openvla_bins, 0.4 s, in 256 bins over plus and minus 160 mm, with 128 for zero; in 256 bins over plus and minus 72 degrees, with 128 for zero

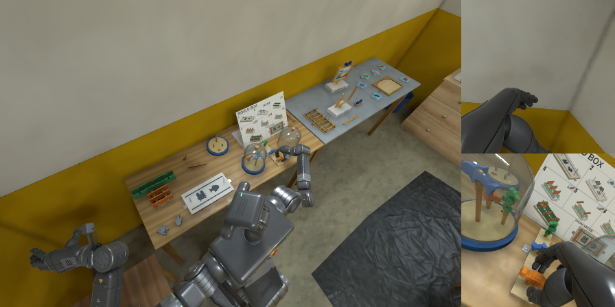R 346 33 1550, -13 61 78, -55 -70 46, 29, tips 15 25 124, 24 69 125, 7 69 125, -10 40 66, -21 39 60. L -548 278 701, -67 -20 71, 72 -37 58, 96, tips 15 12 123, 21 -106 124, 4 -106 125, -13 -107 122, -28 -104 102. Base. Camera 2139, 3 -56 -83

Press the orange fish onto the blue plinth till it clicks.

128 129 128 128 128 128 41 128 134 128 128 121 128 128 121 128 128 128 128 128 128 128 128 128 128 128 128 128 255 128 128 128 128 128 128 128 128 128 128 128 128 128 128 128 128 128 128
